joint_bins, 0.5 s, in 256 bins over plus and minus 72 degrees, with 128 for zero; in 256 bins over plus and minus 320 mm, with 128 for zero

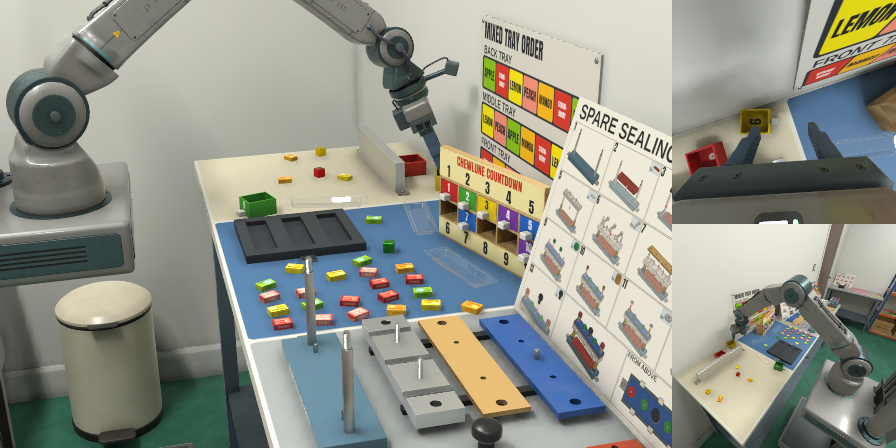R joints -14 46 -11 83 -1 29 22, 738 46 79, 39 -10 -92, -24 -97 0, 68. Torso joints 505. Base. Camera 205 -1472 558, 20 91 -36, 97 -22 -3

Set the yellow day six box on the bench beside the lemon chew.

121 138 125 111 126 137 143 164 128 128 128 128
